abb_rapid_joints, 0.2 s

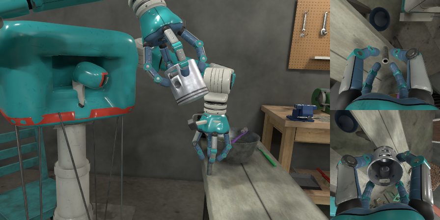R joints 94 28 -57 84 70 -88 105, 551 19 297, 48 18 -86, 77 -55 32, 54, tips 0 -37 122, 37 0 122, 0 30 122, -30 0 122. L joints 61 48 -58 99 -104 94 -76, 471 232 56, 0 -1 -100, -71 -71 1, 32, tips 0 23 123, 23 0 123, 0 -22 123, -22 0 123. Torso joints 609. Camera 888 -312 331, -74 64 -21, 65 76 4
T_ROB_R: MoveAbsJ [94.1,28.0,-57.2,84.4,70.1,-88.1,104.8], vmax, fine, tool0;
T_ROB_R: g_MoveTo 53.8;
T_ROB_R: Set_thumb [0.0,-36.9,122.2];
T_ROB_R: Set_index [36.8,0.0,122.4];
T_ROB_R: Set_middle [0.0,30.3,122.3];
T_ROB_R: Set_ring [-30.3,0.0,122.3];
T_ROB_L: MoveAbsJ [61.1,48.4,-57.9,98.9,-103.9,93.7,-76.4], vmax, fine, tool0;
T_ROB_L: g_MoveTo 31.7;
T_ROB_L: Set_thumb [0.0,23.3,122.9];
T_ROB_L: Set_index [23.5,0.0,122.7];
T_ROB_L: Set_middle [0.0,-21.8,123.0];
T_ROB_L: Set_ring [-22.4,0.0,122.8];
Set_torso [608.7];

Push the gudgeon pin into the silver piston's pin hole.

T_ROB_R: MoveAbsJ [94.2,28.0,-57.2,84.5,70.0,-88.1,104.9], vmax, fine, tool0;
T_ROB_R: g_MoveTo 38.9;
T_ROB_R: Set_thumb [0.0,0.5,103.1];
T_ROB_R: Set_index [-12.2,-8.0,88.4];
T_ROB_R: Set_middle [10.0,-5.7,101.3];
T_ROB_R: Set_ring [5.7,-11.0,102.3];
T_ROB_L: MoveAbsJ [60.8,48.3,-58.1,98.8,-104.3,93.3,-76.4], vmax, fine, tool0;
T_ROB_L: g_MoveTo 13.7;
T_ROB_L: Set_thumb [0.0,11.3,117.9];
T_ROB_L: Set_index [6.5,0.0,115.7];
T_ROB_L: Set_middle [0.0,-4.9,115.0];
T_ROB_L: Set_ring [-5.4,0.0,115.8];
